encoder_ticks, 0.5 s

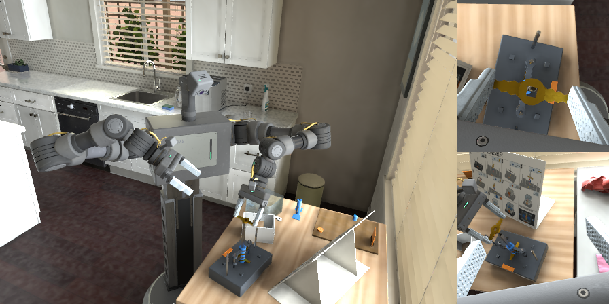R joints 113 49 -75 122 -56 9 -60, 507 -120 490, 41 71 -58, 86 -50 0, 110. L joints 105 36 -96 128 -60 -5 -56, 474 100 267, 25 -43 -87, -87 -50 0, 79. Torso joints 814. Base. Camera 1372 -379 1016, -83 36 -42, 38 92 4
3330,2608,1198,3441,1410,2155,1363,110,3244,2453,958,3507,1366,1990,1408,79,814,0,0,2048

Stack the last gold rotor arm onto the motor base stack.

3330,2609,1199,3440,1411,2155,1362,110,3207,2440,947,3502,1376,1947,1396,73,814,0,0,2048
